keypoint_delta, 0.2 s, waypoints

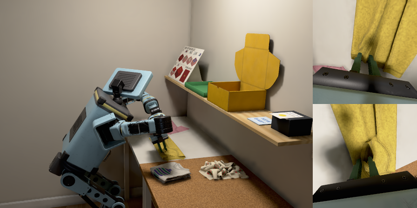R 57 807 1865, 31 95 8, 92 -32 24, 20. L 63 813 2127, 31 95 8, -92 31 -23, 20. Base. Camera 1636, 0 25 97, 100 -1 0

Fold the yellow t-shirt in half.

R506497501475503493485508496 L505497501475503493485508496 B500500500
